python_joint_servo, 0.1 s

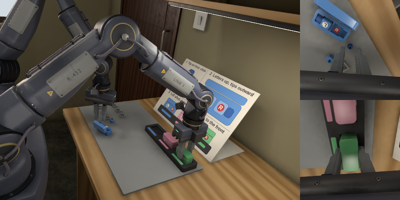R joints -19 59 -38 68 14 59 80, 599 -216 44, 0 0 -100, 100 1 0, 30. L joints -31 37 -16 115 -16 37 83, 397 99 45, 0 1 -100, -78 63 0, 19. Torso joints 439. Base. Camera 131 -673 531, 49 76 -43, 87 -48 13
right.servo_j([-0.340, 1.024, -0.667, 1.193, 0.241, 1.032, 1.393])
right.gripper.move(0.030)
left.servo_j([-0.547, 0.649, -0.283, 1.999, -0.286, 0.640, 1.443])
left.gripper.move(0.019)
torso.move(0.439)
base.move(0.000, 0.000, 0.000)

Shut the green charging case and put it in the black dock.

right.servo_j([-0.340, 1.023, -0.667, 1.192, 0.241, 1.033, 1.393])
right.gripper.move(0.026)
left.servo_j([-0.537, 0.682, -0.285, 2.004, -0.288, 0.602, 1.444])
